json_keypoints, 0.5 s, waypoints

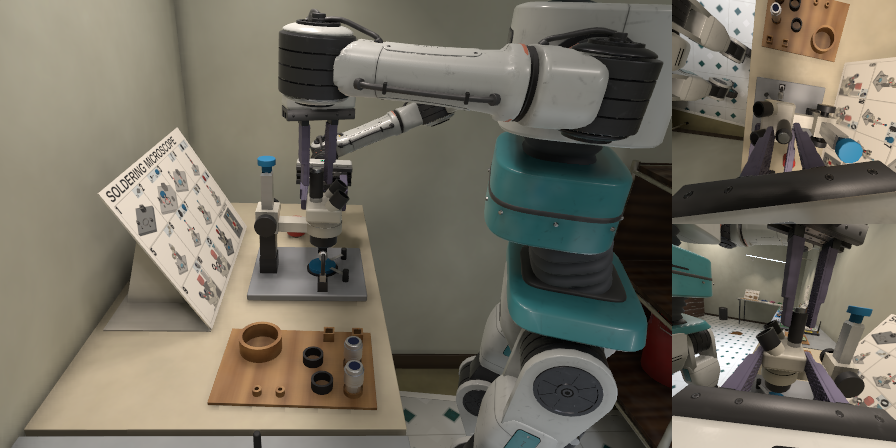R 453 -17 164, -33 93 -13, 94 34 2, 70. L 459 11 229, 1 1 -100, 80 61 2, 36. Base. Camera 164 805 535, 27 -86 -43, -95 -32 3
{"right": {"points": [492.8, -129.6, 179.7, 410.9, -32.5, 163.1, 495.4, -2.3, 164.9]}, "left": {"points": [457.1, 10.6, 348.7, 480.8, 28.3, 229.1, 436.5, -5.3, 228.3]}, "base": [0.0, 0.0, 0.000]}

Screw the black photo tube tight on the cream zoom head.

{"right": {"points": [493.1, -129.2, 179.8, 415.6, -30.7, 163.2, 490.6, -3.7, 164.8]}, "left": {"points": [456.7, 11.2, 348.6, 456.1, 39.2, 228.7, 460.8, -16.2, 228.6]}}
